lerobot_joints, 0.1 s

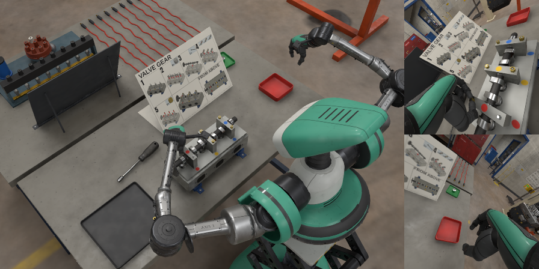R joints 121 87 -87 114 -103 86 -140, 472 -400 251, -1 0 -100, 97 -26 -1, 22, tips 15 21 124, 16 72 125, 6 44 74, -10 40 66, -21 39 60. L joints 123 70 -108 118 91 -55 15, 491 196 154, -1 0 -100, -83 56 1, 0, tips 18 -35 106, 19 -56 108, 7 -45 63, -10 -42 56, -22 -42 51. Torso joints 227. Base. Camera -257 697 1404, 47 -38 -80, -65 -76 -2
{"right_j1.pos": 120.9, "right_j2.pos": 86.7, "right_j3.pos": -86.7, "right_j4.pos": 113.8, "right_j5.pos": -102.6, "right_j6.pos": 85.6, "right_j7.pos": -139.7, "right_grip.pos": 23, "right_thumb_x.pos": 15.2, "right_thumb_y.pos": 20.7, "right_thumb_z.pos": 124.3, "right_index_x.pos": 15.7, "right_index_y.pos": 72.3, "right_index_z.pos": 125.1, "right_middle_x.pos": 6.1, "right_middle_y.pos": 43.7, "right_middle_z.pos": 74.0, "right_ring_x.pos": -9.6, "right_ring_y.pos": 39.8, "right_ring_z.pos": 66.3, "right_little_x.pos": -20.8, "right_little_y.pos": 39.0, "right_little_z.pos": 60.0, "left_j1.pos": 123.3, "left_j2.pos": 70.1, "left_j3.pos": -108.1, "left_j4.pos": 118.1, "left_j5.pos": 91.4, "left_j6.pos": -55.4, "left_j7.pos": 15.3, "left_grip.pos": 0, "left_thumb_x.pos": 17.7, "left_thumb_y.pos": -35.2, "left_thumb_z.pos": 105.8, "left_index_x.pos": 18.6, "left_index_y.pos": -56.1, "left_index_z.pos": 107.6, "left_middle_x.pos": 6.7, "left_middle_y.pos": -44.6, "left_middle_z.pos": 62.6, "left_ring_x.pos": -10.1, "left_ring_y.pos": -42.2, "left_ring_z.pos": 56.3, "left_little_x.pos": -21.9, "left_little_y.pos": -42.0, "left_little_z.pos": 51.2, "t1.pos": 226.9, "forward.pos": 0.0, "left.pos": 0.0, "turn_left.pos": 0.0}

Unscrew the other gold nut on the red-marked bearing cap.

{"right_j1.pos": 121.0, "right_j2.pos": 86.8, "right_j3.pos": -86.6, "right_j4.pos": 113.8, "right_j5.pos": -102.5, "right_j6.pos": 85.6, "right_j7.pos": -139.8, "right_grip.pos": 23, "right_thumb_x.pos": 15.2, "right_thumb_y.pos": 20.8, "right_thumb_z.pos": 124.3, "right_index_x.pos": 15.6, "right_index_y.pos": 72.5, "right_index_z.pos": 125.1, "right_middle_x.pos": 6.1, "right_middle_y.pos": 43.7, "right_middle_z.pos": 74.0, "right_ring_x.pos": -9.7, "right_ring_y.pos": 39.7, "right_ring_z.pos": 66.2, "right_little_x.pos": -20.6, "right_little_y.pos": 39.1, "right_little_z.pos": 60.1, "left_j1.pos": 125.9, "left_j2.pos": 67.3, "left_j3.pos": -109.7, "left_j4.pos": 124.4, "left_j5.pos": 73.8, "left_j6.pos": -64.6, "left_j7.pos": 52.0, "left_grip.pos": 0, "left_thumb_x.pos": 18.6, "left_thumb_y.pos": -41.7, "left_thumb_z.pos": 102.7, "left_index_x.pos": 19.8, "left_index_y.pos": -48.7, "left_index_z.pos": 103.7, "left_middle_x.pos": 6.7, "left_middle_y.pos": -44.7, "left_middle_z.pos": 62.6, "left_ring_x.pos": -10.5, "left_ring_y.pos": -41.6, "left_ring_z.pos": 56.9, "left_little_x.pos": -21.6, "left_little_y.pos": -42.0, "left_little_z.pos": 51.0, "t1.pos": 226.6, "forward.pos": 0.1, "left.pos": -0.1, "turn_left.pos": 0.0}
